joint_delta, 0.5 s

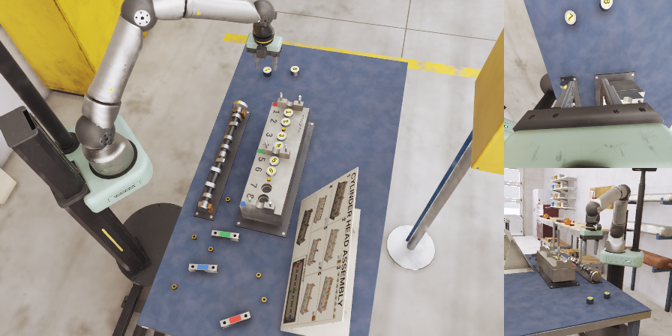R joints -16 40 -33 79 22 67 120, 635 -51 195, 0 -1 -100, 65 -76 1, 51. Torso joints 574. Base. Camera 64 -971 1347, 23 46 -86, 83 -55 -7

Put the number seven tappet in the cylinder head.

R467622529353529521597500 B500500500
